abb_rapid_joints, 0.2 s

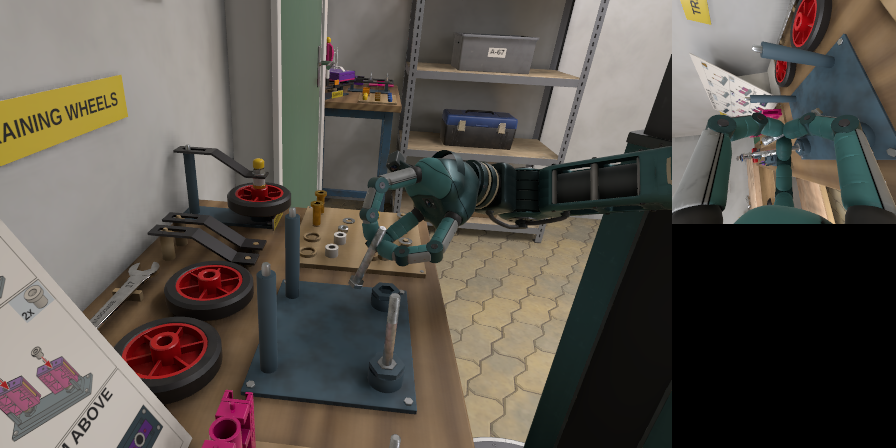R joints 75 -20 86 115 -75 78, 356 -143 92, 92 6 -38, -38 32 -87, 6, tips 0 -9 137, 7 4 134, -14 8 137. Torso joints 815. Base. Camera 615 217 329, -46 -78 -43, -87 49 4
MoveAbsJ [74.8,-20.2,85.8,115.1,-75.0,78.1], vmax, fine, tool0;
g_MoveTo 5.8;
Set_thumb [0.0,-8.9,136.9];
Set_index [7.0,4.0,134.3];
Set_middle [-14.4,8.3,136.9];
Set_torso [814.7];
Set_base [0.0,0.0,0.0];

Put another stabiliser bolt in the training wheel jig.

MoveAbsJ [77.2,-19.1,77.2,124.0,-81.0,73.7], vmax, fine, tool0;
g_MoveTo 0.0;
Set_thumb [0.0,-6.8,135.7];
Set_index [5.2,3.2,132.5];
Set_middle [-8.5,2.9,132.0];
Set_base [0.2,0.0,0.0];
